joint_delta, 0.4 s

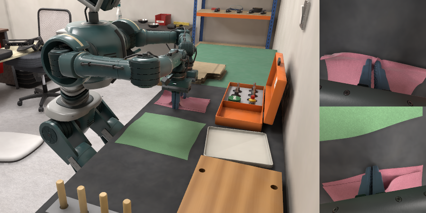R joints 93 9 -96 102 92 -85 4, 366 38 14, 0 -1 -100, -100 2 0, 2. L joints 84 51 -87 124 88 -86 -18, 364 156 15, 0 -9 -100, 100 -2 0, 7. Torso joints 262. Base. Camera 665 -967 494, -31 85 -42, 94 35 1

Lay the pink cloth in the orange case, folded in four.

R574504563492585440487503 L597494544487618435504499 B500500500
